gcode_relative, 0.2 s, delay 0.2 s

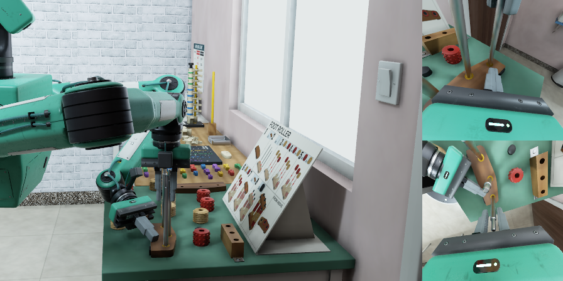R 474 -144 145, 0 0 -100, 100 -5 0, 21. L 443 -116 32, 57 -72 -39, -79 -62 -1, 0. Camera 499 -1319 523, 6 98 -20, 100 -6 3

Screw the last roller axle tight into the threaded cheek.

T1 G91 G1 X-0.2 Y0.4 Z-0.3 A0.0 B0.1 C22.2 S21.0
